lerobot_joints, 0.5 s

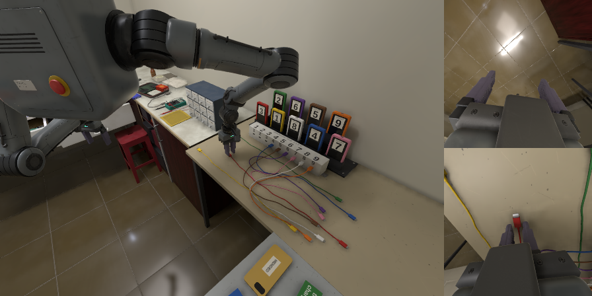R joints 52 67 -96 107 -53 -24 80, 314 -363 31, -1 0 -100, 67 -74 0, 22. L joints -31 -2 8 129 14 -98 -22, 247 304 85, 0 0 -100, 0 -100 0, 94. Torso joints 487. Base. Camera -455 -503 672, 76 18 -62, 19 -98 -5
{"right_j1.pos": 51.8, "right_j2.pos": 67.2, "right_j3.pos": -95.6, "right_j4.pos": 106.9, "right_j5.pos": -53.5, "right_j6.pos": -24.4, "right_j7.pos": 80.2, "right_grip.pos": 23, "left_j1.pos": -30.8, "left_j2.pos": -2.1, "left_j3.pos": 7.7, "left_j4.pos": 129.0, "left_j5.pos": 14.4, "left_j6.pos": -98.5, "left_j7.pos": -22.0, "left_grip.pos": 100, "t1.pos": 486.7, "forward.pos": 0.0, "left.pos": 0.0, "turn_left.pos": 0.0}

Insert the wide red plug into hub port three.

{"right_j1.pos": 50.0, "right_j2.pos": 65.6, "right_j3.pos": -95.9, "right_j4.pos": 104.1, "right_j5.pos": -51.0, "right_j6.pos": -24.6, "right_j7.pos": 79.7, "right_grip.pos": 23, "left_j1.pos": -30.8, "left_j2.pos": -2.1, "left_j3.pos": 7.7, "left_j4.pos": 129.0, "left_j5.pos": 14.4, "left_j6.pos": -98.5, "left_j7.pos": -22.0, "left_grip.pos": 100, "t1.pos": 486.7, "forward.pos": 0.0, "left.pos": 0.0, "turn_left.pos": 0.0}
